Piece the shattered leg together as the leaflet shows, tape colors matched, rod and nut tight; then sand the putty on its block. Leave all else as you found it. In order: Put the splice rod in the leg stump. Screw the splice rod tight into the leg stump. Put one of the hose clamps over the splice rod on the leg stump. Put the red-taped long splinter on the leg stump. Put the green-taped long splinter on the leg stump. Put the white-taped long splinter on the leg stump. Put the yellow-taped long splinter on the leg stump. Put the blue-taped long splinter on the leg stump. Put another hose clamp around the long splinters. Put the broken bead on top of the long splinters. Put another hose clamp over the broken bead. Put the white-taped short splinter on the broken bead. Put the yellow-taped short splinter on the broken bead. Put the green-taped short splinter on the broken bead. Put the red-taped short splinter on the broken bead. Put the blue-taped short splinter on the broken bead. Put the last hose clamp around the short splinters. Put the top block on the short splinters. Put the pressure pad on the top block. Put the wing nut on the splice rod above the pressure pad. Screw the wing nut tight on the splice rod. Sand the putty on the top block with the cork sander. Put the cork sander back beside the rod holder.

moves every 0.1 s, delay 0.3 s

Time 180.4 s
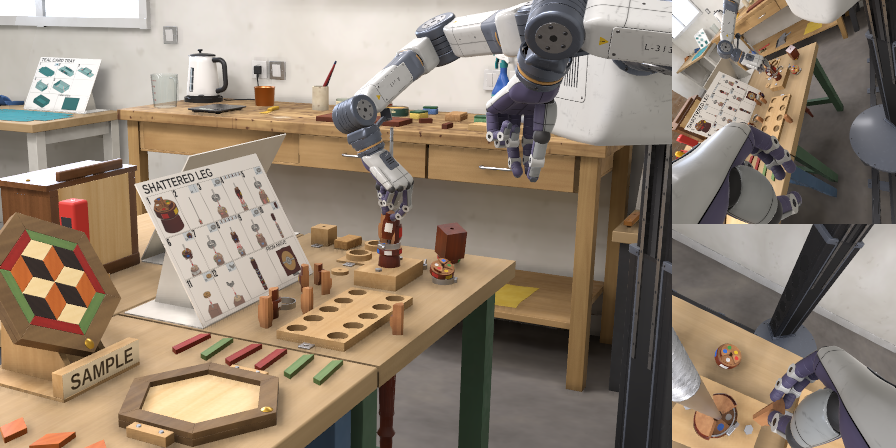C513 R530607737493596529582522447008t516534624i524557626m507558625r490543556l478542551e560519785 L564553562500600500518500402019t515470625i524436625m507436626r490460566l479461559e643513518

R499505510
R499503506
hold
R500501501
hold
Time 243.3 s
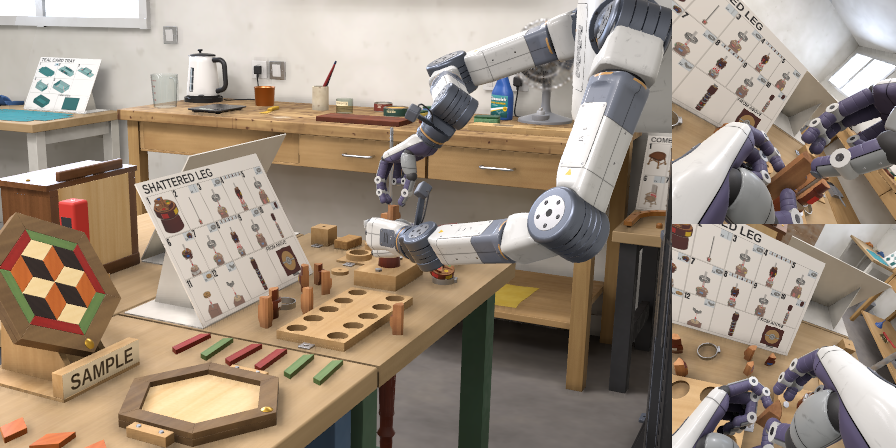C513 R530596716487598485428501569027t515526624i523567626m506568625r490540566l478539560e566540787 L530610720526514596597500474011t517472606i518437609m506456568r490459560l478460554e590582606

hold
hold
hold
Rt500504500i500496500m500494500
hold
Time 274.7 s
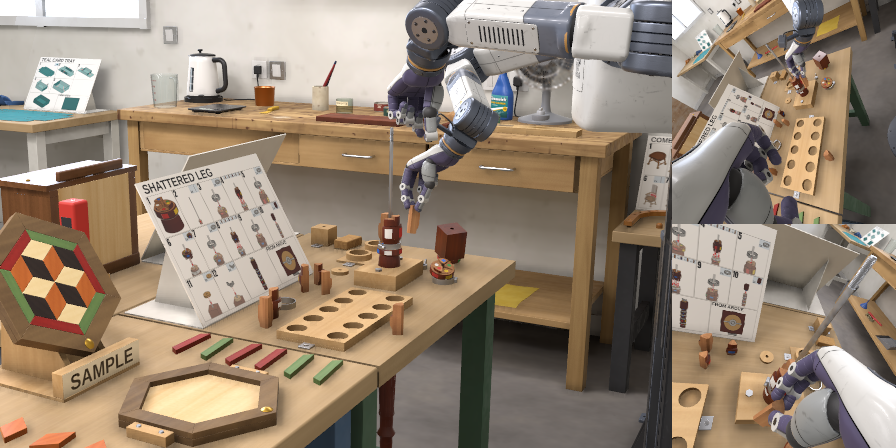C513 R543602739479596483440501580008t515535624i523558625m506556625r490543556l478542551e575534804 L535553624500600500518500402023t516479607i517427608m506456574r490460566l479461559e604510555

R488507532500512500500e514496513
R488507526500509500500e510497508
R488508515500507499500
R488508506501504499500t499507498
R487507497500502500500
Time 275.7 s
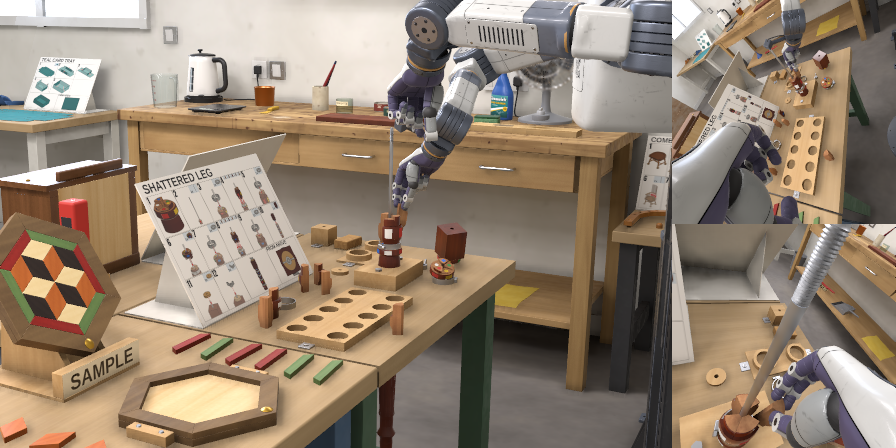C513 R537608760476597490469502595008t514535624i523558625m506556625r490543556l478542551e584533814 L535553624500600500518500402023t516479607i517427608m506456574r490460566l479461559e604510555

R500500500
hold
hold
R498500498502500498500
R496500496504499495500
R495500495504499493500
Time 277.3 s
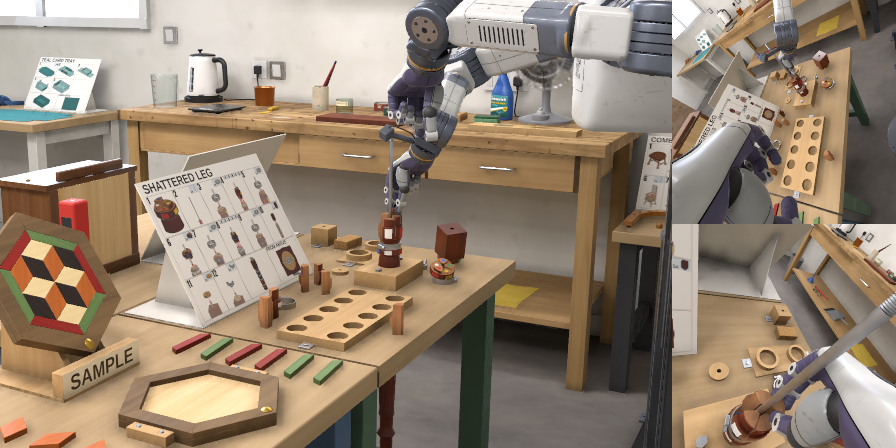C513 R533609757487599497468499595008t514535624i523558625m506556625r490543556l478542551e577535806 L535553624500600500518500402023t516479607i517427608m506456574r490460566l479461559e604510555

hold
R500500499499499501500
Rt500505498i500497499l500500501e499496501
R500500499499499501500t500504499m500498499r500500501
R499499498499499501500i500498500
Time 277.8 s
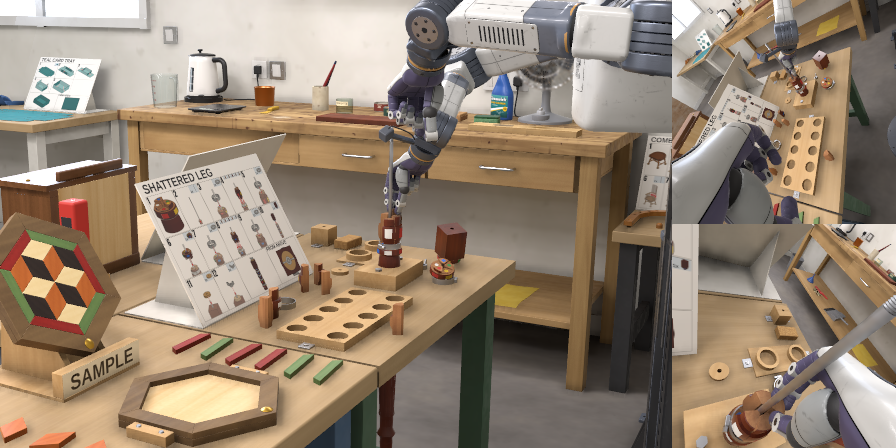C513 R533609757486599497467499594008t514535624i523558625m506556625r490543556l478542551e577535806 L535553624500600500518500402023t516479607i517427608m506456574r490460566l479461559e604510555

Rt500504499r500499502l501499502
R499500500499500500500
Rt500503499m500498499r500499502l501499502
hold
R500500499r500500502
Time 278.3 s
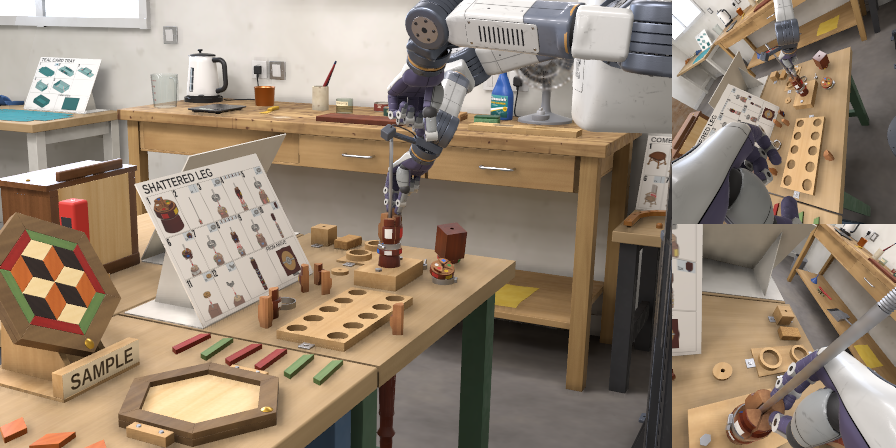C513 R533609756485599495466499594008t514534624i524558625m506557625r490542558l478541552e577534806 L535553624500600500518500402023t516479607i517427608m506456574r490460566l479461559e604510555

Rt500496500i500501500m500500501r500500499l501500500
Rt500495501m500500501r500500499
Ri500501500m500500499
Rt500495501i500501500m500500499
Rt499495500i500501500
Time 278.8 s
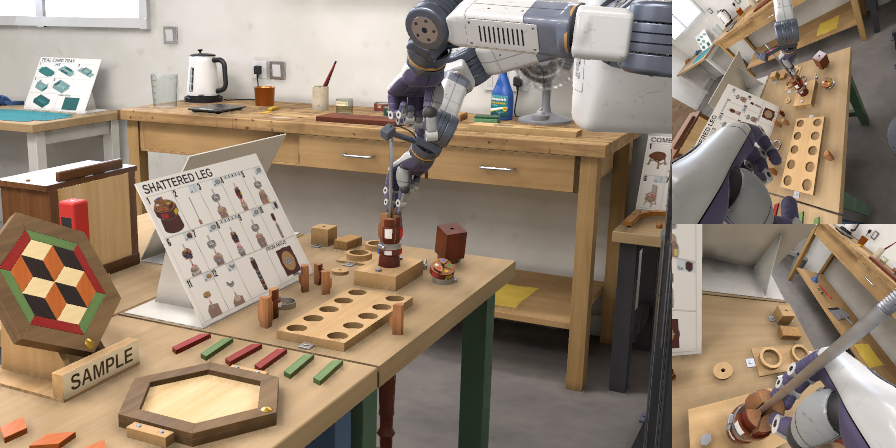C513 R533609756485599495466500594011t514532624i524559625m506557626r490542559l479540554e577534807 L535553624500600500518500402023t516479607i517427608m506456574r490460566l479461559e604510555

Ri500501500
Rt499495500i500501500
Rt499495500
Ri500501500
Rt499495500
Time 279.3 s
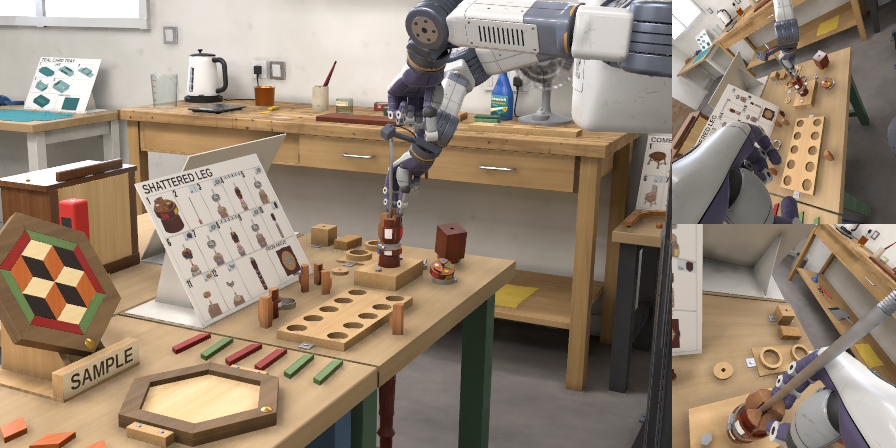C513 R533609756485599495466500594019t513525625i524560625m506558625r490542559l479540553e577534807 L535553624500600500518500402023t516479607i517427608m506456574r490460566l479461559e604510555

Rt499495500i500501500
Rt499495500
Rt499495500i500501500
Rt498487499i500505500
hold
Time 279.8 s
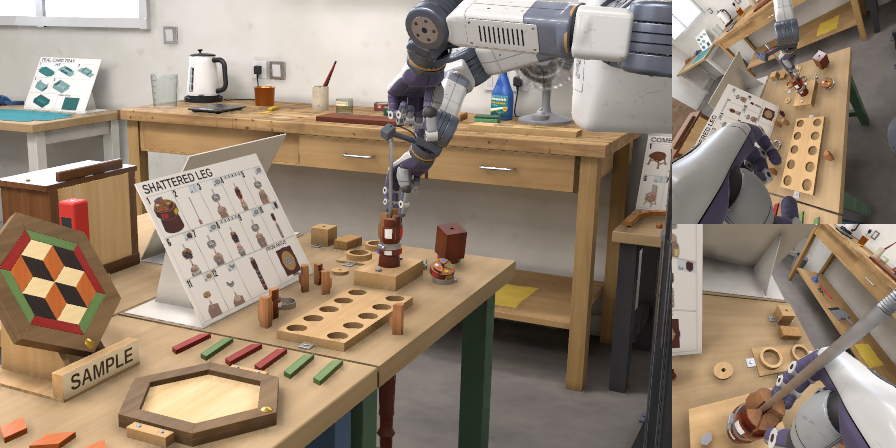C513 R533609756485599495466500594027t512518625i524562625m506558625r490542559l479540553e577534807 L535553624500600500518500402023t516479607i517427608m506456574r490460566l479461559e604510555

Ri500505501
Ri501506501
Ri501506501
Ri501505500
Ri501505500
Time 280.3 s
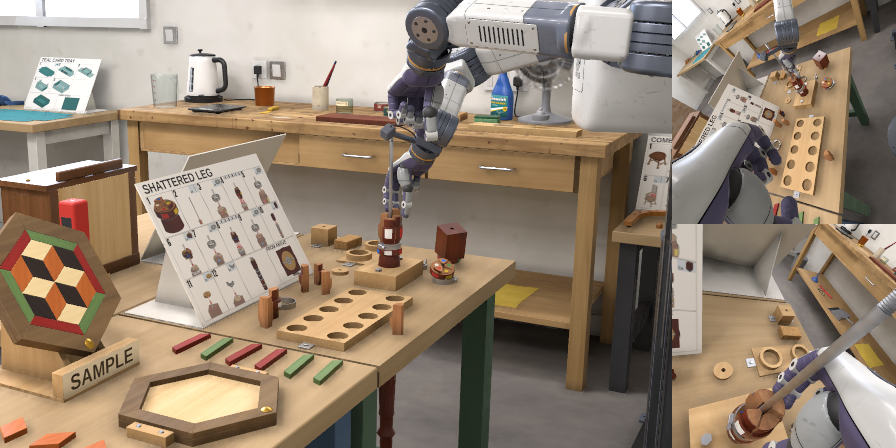C513 R533609756485599495466500594043t510505624i524568626m506558625r490542559l479540553e577534807 L535553624500600500518500402023t516479607i517427608m506456574r490460566l479461559e604510555

Ri501505500
Ri501505500
Ri501505500
Ri500505500
Ri500505500
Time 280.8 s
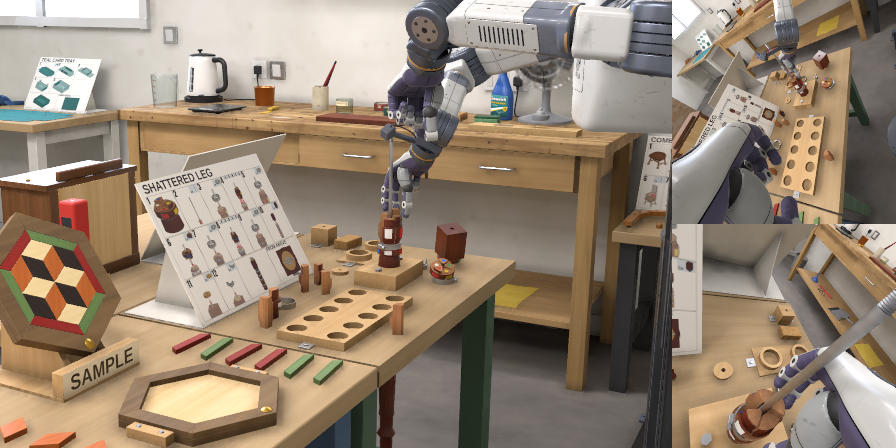C513 R533609756485599495466500594048t510504624i526576626m506558625r490542559l479540553e577534807 L535553624500600500518500402023t516479607i517427608m506456574r490460566l479461559e604510555

R499501500i500505499
R499503500i501504499
R500504500
R500504499
R500504500
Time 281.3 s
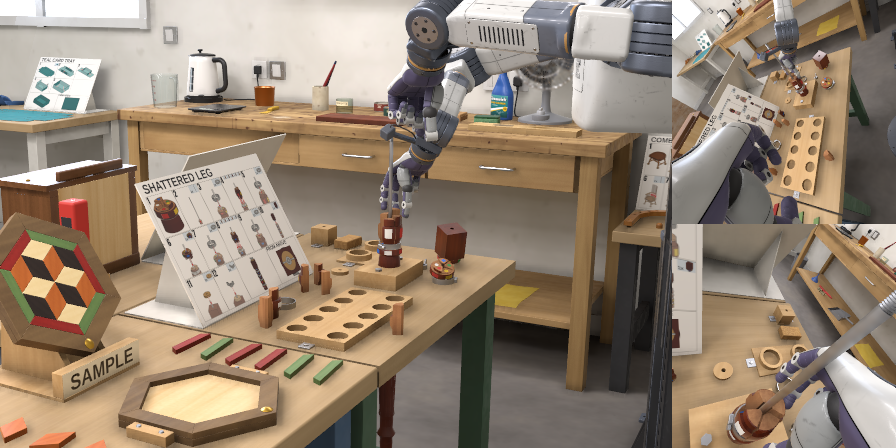C513 R533609756485599495466500594052t510504624i526584626m506558625r490542559l479540553e577534807 L535553624500600500518500402023t516479607i517427608m506456574r490460566l479461559e604510555

R500504500
R500505500
R500505500
R500505500
R500504499
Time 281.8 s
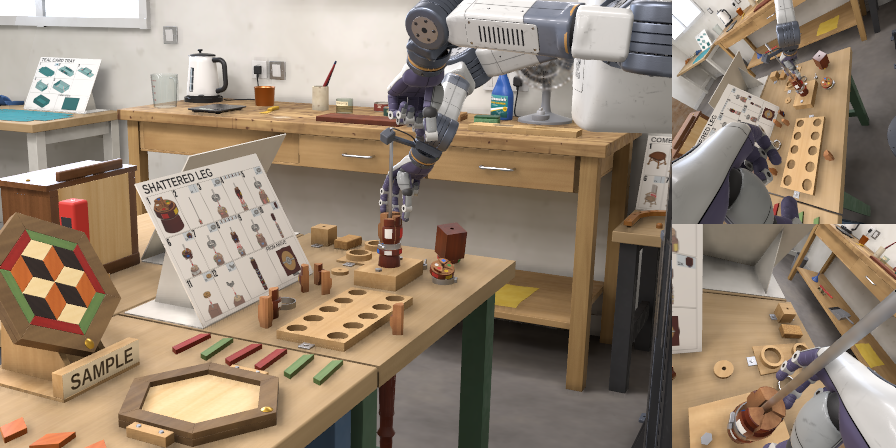C513 R533611756485599495466500594053t510504624i527586625m506558625r490542559l479540553e577535806 L535553624500600500518500402023t516479607i517427608m506456574r490460566l479461559e604510555

R500504499
R500504500
R500503500
hold
hold
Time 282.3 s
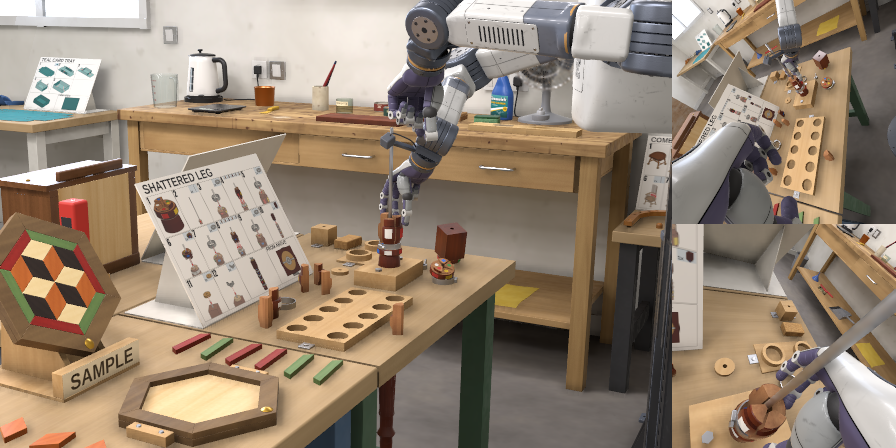C513 R533613756485599495466500594053t510504624i527586625m506557625r490542559l479540553e577536806 L535553624500600500518500402023t516479607i517427608m506456574r490460566l479461559e604510555

Rm501504500
hold
Rm501504500
Rm500504499
hold
Ri498500500m499504500
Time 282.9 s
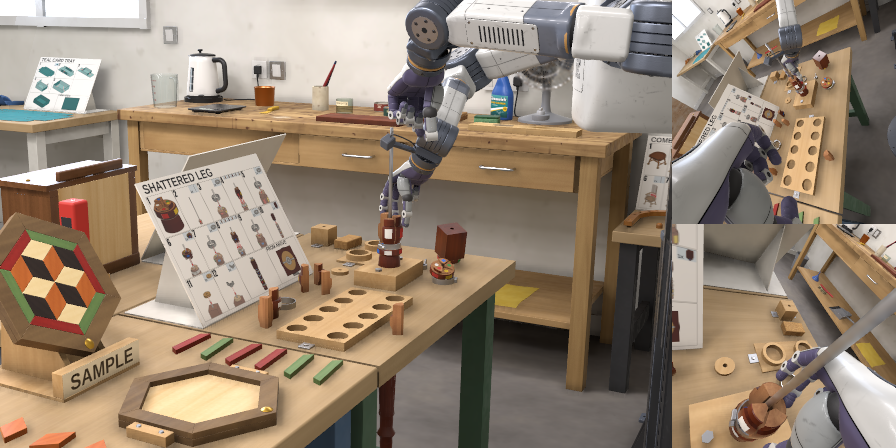C513 R533614756485599495466500594054t510504624i527586625m506560625r490542559l479540553e577537806 L535553624500600500518500402023t516479607i517427608m506456574r490460566l479461559e604510555

Ri497501500m498502501
Ri497501500
Ri497501500
Ri497500500
Ri498500500
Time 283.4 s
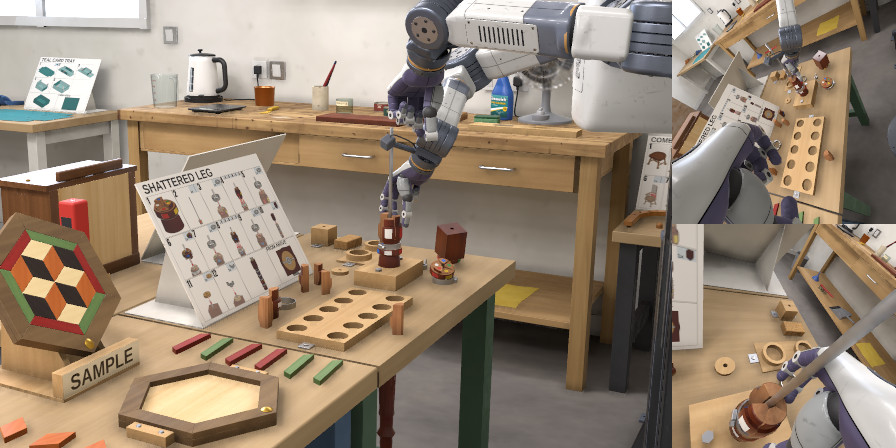C513 R533614756485599495466500594057t510504624i525586625m506565624r490542559l479540553e577537806 L535553624500600500518500402023t516479607i517427608m506456574r490460566l479461559e604510555

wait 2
R500499501
R500497501
R500495501
R501493500
R501491500
R501491500
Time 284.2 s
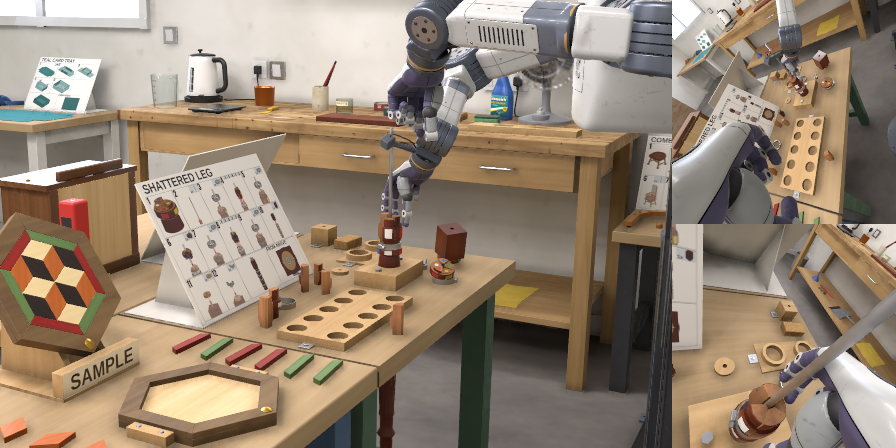C513 R533613756485599495466500594057t510504624i521587625m505565625r490542559l479540553e577536806 L535553624500600500518500402023t516479607i517427608m506456574r490460566l479461559e604510555

R500492500
R500493500
hold
R500498500
hold
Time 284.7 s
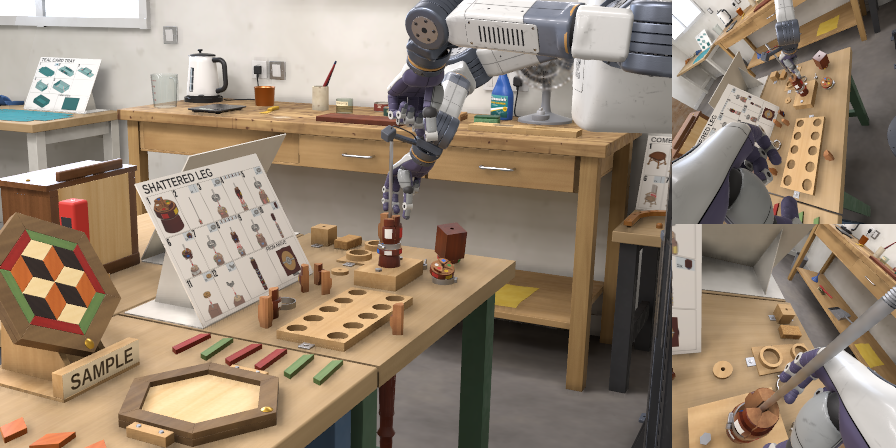C513 R533609756485599495466500594057t510504624i521587625m505565625r490542559l479540553e578535807 L535553624500600500518500402023t516479607i517427608m506456574r490460566l479461559e604510555

hold
hold
R503495504500496500500
R507488508500492500500e508485513
R510480512501488499500
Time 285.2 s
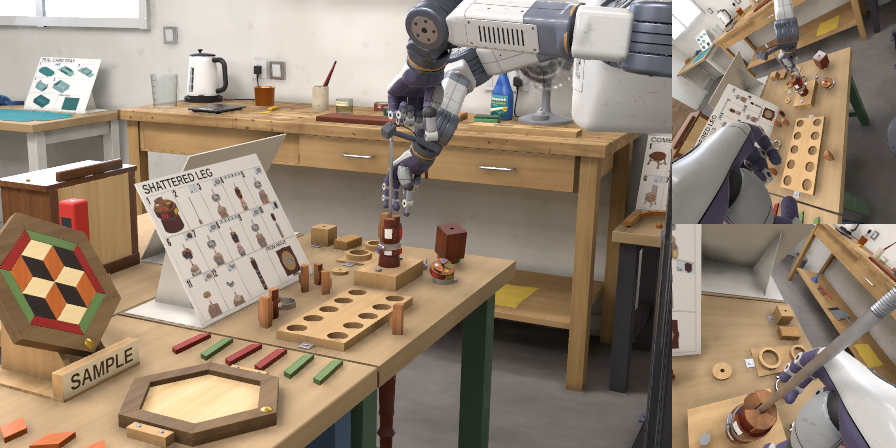C513 R533608756485599495466500594057t510504624i521587625m505565625r490542559l479540553e578534807 L535553624500600500518500402023t516479607i517427608m506456574r490460566l479461559e604510555

R511475514501485499500
R510466518501481498500
R510458522501477498500
R509453524501474499500
R510451525501473499500e558467531
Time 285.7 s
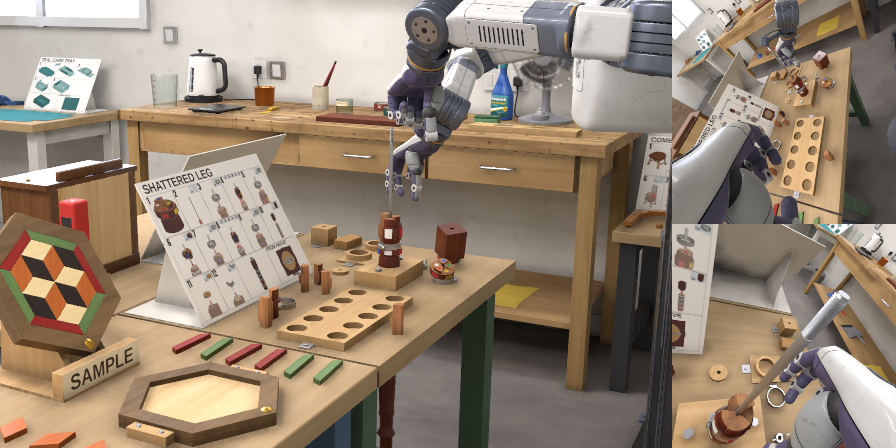C513 R537599762488599493449500586057t510504624i521587625m505565625r490542559l479540553e583527815 L535553624500600500518500402023t516479607i517427608m506456574r490460566l479461559e604510555

R510451525502474498500
R510450524502473499500
R510451524502472499500
R511452525502472499500
R517457525502471499500
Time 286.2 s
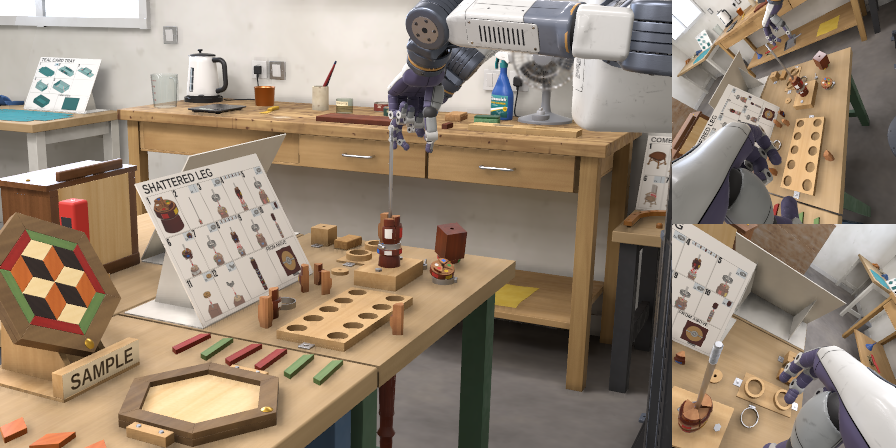C513 R543574774494599492416500554057t510504624i521587625m505565625r490542559l479540553e610511831 L535553624500600500518500402023t516479607i517427608m506456574r490460566l479461559e604509555

R525464524502470500500
R535474523503469500500
R543485521503469500500e563519489
R549495518502470500500e560523483
R552502515502472500500e559524479
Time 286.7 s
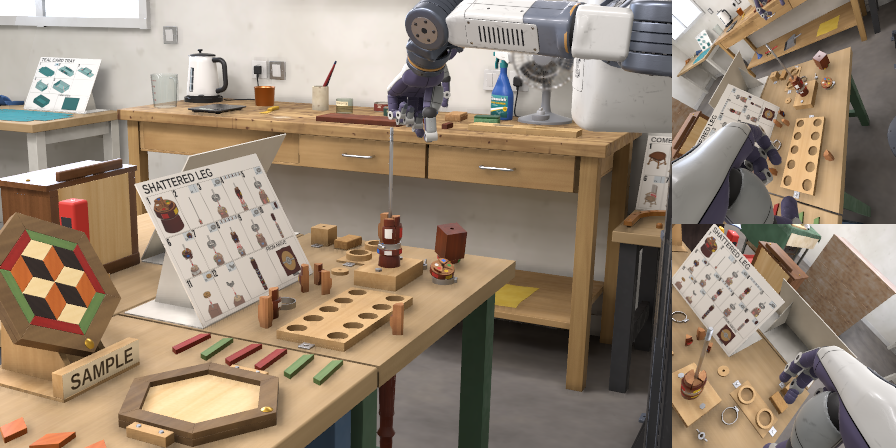C513 R552552787499600493400499505057t510504624i521587625m505565625r490542559l479540553e643510835 L535553624500600500518500402023t516479607i517427608m506456574r490460566l479461559e604509555

R550506513502474500500e550520477
R547507513502476500500e541519476
R540505511501479500500
R535505510501482499500
R529505508502485499500
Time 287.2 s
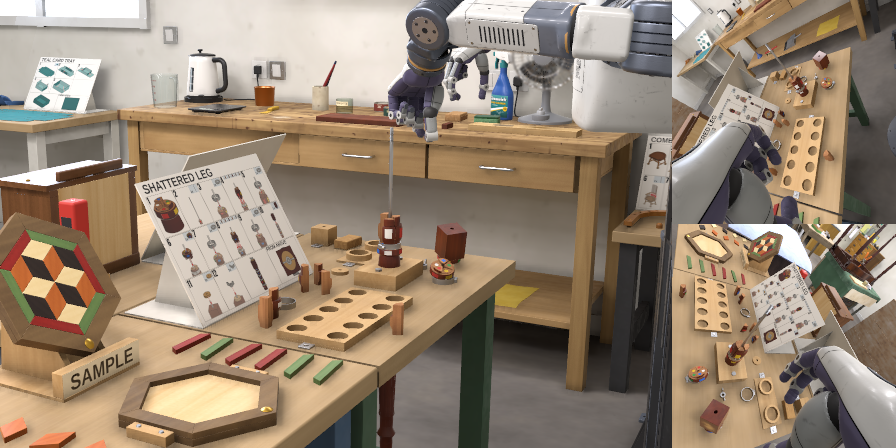C513 R577551795499600498410498457057t510504624i521587625m505565625r490542559l479540553e674521826 L535553624500600500518500402023t516479607i517427608m506456574r490460566l479461559e604510555

R524504506501488499500
R518503505501491499500
R512502504500494499500
R506501502500497499500
hold
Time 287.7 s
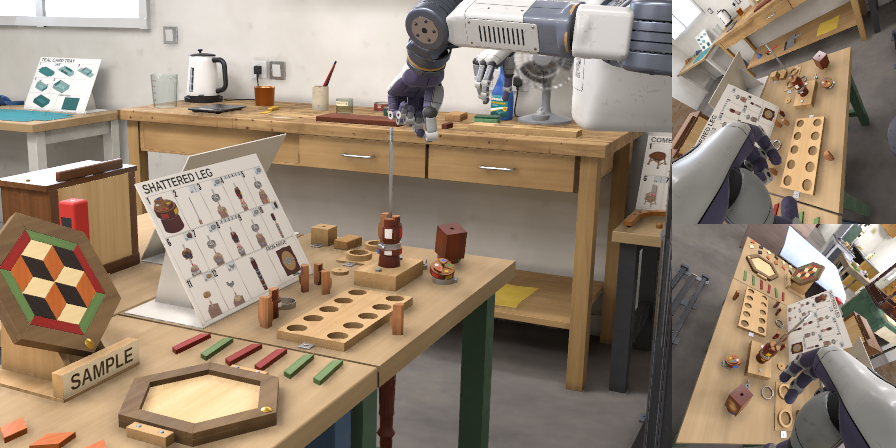C513 R593552799499600499425498434057t510504624i521587625m505565625r490542559l479540553e687526817 L535553624500600500518500402023t516479607i517427608m506456574r490460566l479461559e604509555

hold
hold
B501503500
B505514500
B511528500
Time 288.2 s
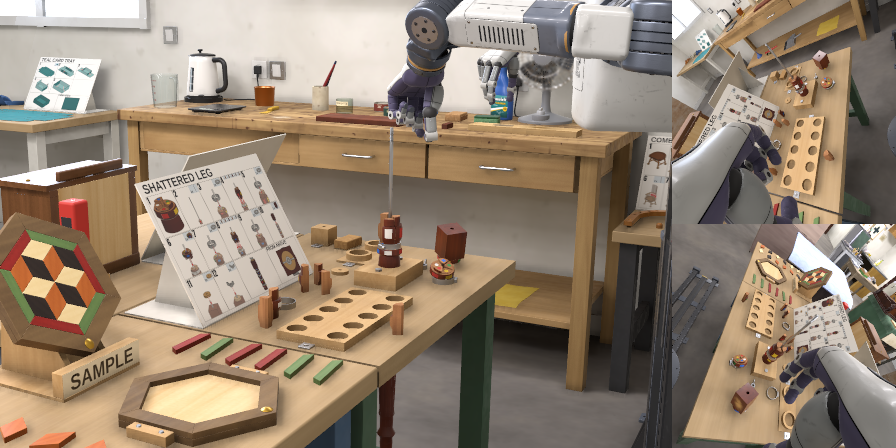C513 R595553800500600499428499431057t510504624i521587625m505565625r490542559l479540553e689527815 L535553624500600500518500402023t516479607i517427608m506456574r490460566l479461559e604509555

B515541500
B517550500
B519552500
B518548500
B514538500
